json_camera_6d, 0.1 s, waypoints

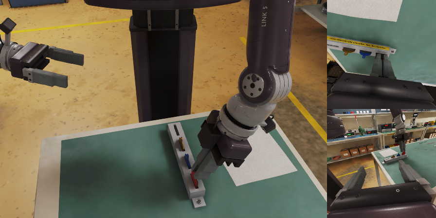R -218 -93 707, 98 22 -1, -13 59 -80, 94. L 76 123 602, -38 73 57, 21 67 -72, 7. Base. Camera 556, -1 -74 -67
{"right": {"position": [-0.218, -0.093, 0.707], "rotation": [0.169, -0.780, -0.603, -0.134, 0.588, -0.798], "gripper": 0.094}, "left": {"position": [0.076, 0.123, 0.602], "rotation": [0.902, 0.152, 0.405, 0.209, 0.666, -0.716], "gripper": 0.007}, "base": [0.000, 0.000, 0.000]}

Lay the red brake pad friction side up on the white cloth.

{"right": {"position": [-0.218, -0.093, 0.707], "rotation": [0.170, -0.780, -0.602, -0.134, 0.587, -0.798], "gripper": 0.094}, "left": {"position": [0.078, 0.107, 0.591], "rotation": [0.921, 0.169, 0.351, 0.174, 0.628, -0.758], "gripper": 0.004}, "base": [0.000, 0.001, -0.001]}
